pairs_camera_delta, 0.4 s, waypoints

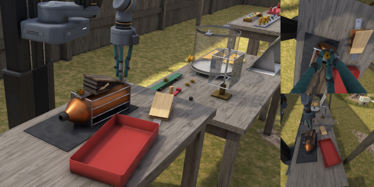R -80 -80 1389, -6 91 40, 90 -12 41, 25. Base. Camera 638, 6 -91 -40

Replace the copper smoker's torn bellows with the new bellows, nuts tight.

position x=+0 y=+0 z=+0 rotation rx=+3.2 ry=-46.1 rz=-20.4 grip=-9 | base forward=+0 left=+0 turn_left=+0.0
